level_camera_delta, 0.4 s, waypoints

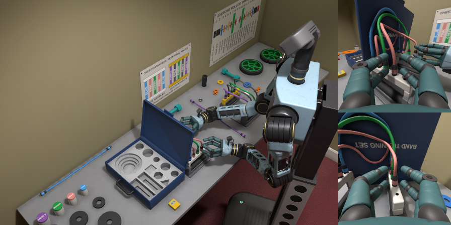R 63 1310 1269, -81 -3 -59, -58 -4 81, 25, tips 19 -21 131, 19 21 131, -19 21 131, -19 -21 131. L 180 1308 1147, -99 -6 12, 12 0 99, 25, tips 19 21 131, 19 -21 131, -19 -20 131, -19 21 131. Base. Camera 1447, 0 68 73, 100 0 0

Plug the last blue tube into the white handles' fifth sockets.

R543486531503503502507t500494500i500506500m500506500r500494500 L544495484496508501507t500505500i500494500m500494500r500506500 B500500500
